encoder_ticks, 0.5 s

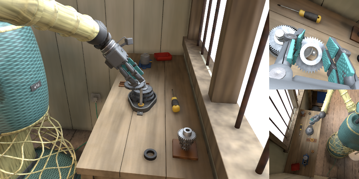R joints 130 25 67 127 74 61 92, 632 85 162, 62 20 -76, 31 -95 0, 49. Torso joints 461. Camera 856 -630 521, -27 83 -49, 95 31 0
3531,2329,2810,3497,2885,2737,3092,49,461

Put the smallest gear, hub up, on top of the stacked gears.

3483,2286,2849,3429,2906,2619,2892,39,462
